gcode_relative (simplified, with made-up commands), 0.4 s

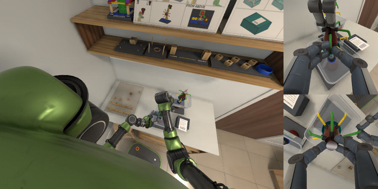R 482 26 295, 0 0 -100, -81 59 0, 15, tips 0 -16 144, 12 16 146, -12 16 146. L 408 59 265, 85 -38 -36, -44 -89 -12, 0, tips 0 9 145, 12 -9 146, -12 -8 147. Base. Camera 93 35 1020, 48 26 -83, 48 -88 0

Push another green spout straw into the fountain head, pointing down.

T1 G91 G1 X0.0 Y0.0 Z0.0 A0.0 B0.0 C0.0 S0.1
T2 G91 G1 X5.5 Y-2.7 Z-0.1 A0.0 B0.0 C0.0 S0.0
